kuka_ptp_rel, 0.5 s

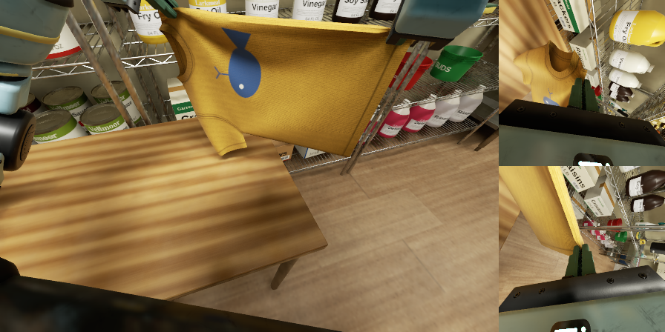R joints 158 31 -91 112 -101 99 2, 523 -142 1175, 72 -20 -67, 64 -19 74, 3. L joints 113 33 -36 99 57 -102 118, 625 215 1171, 71 -20 -67, 65 -19 74, 3. Torso joints 355. Base. Head 8 50. Camera 207 9 1252, 64 9 -77, 14 -99 0

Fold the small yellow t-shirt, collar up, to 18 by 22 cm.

R: PTP_REL {A1 0.25, A2 0.70, A3 0.23, A4 0.84, A5 0.21, A6 0.15, A7 0.21}
R: GRIP(1.4)
L: PTP_REL {A1 0.11, A2 -0.19, A3 0.08, A4 0.70, A5 0.00, A6 -0.32, A7 0.70}
L: GRIP(0.7)
SET_base({forward -6.7, left -15.5, turn_left 2.90})
